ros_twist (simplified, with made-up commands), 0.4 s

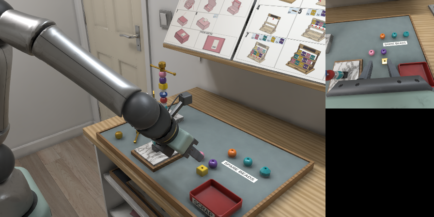R 458 -335 91, 64 -1 -77, -1 -100 0, 41. Camera 30 -779 525, 54 71 -44, 78 -62 -4

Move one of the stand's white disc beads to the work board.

twist: {linear: {x: -0.104, y: 0.150, z: 0.116}, angular: {x: 0.00, y: 0.00, z: 0.00}}
gripper: {position: 0.041}
